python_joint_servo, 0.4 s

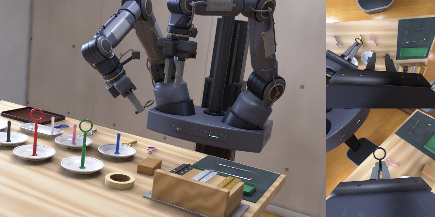R joints -9 49 -14 68 22 92 46, 499 -112 925, -43 50 -75, 76 65 0, 6. L joints -36 44 -8 62 -12 85 17, 517 -8 1031, 0 0 -100, 26 97 0, 25. Torso joints 455. Camera 1753 424 1223, -92 -34 -21, -36 92 12
right.servo_j([-0.150, 0.851, -0.247, 1.181, 0.376, 1.607, 0.806])
right.gripper.move(0.006)
left.servo_j([-0.625, 0.765, -0.132, 1.074, -0.214, 1.485, 0.297])
left.gripper.move(0.025)
torso.move(0.455)

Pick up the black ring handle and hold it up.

right.servo_j([-0.022, 0.832, -0.164, 1.357, 0.737, 1.460, 0.904])
right.gripper.move(0.000)
